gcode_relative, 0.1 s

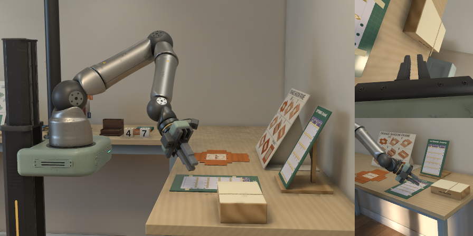R 465 -242 892, 49 -60 -63, 40 -49 78, 13. Camera 545 -1537 1178, -9 99 -12, 100 9 0

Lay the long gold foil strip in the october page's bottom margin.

G91 G1 X-0.1 Y-11.5 Z-0.6 A-0.6 B-0.1 C3.9 S13.0
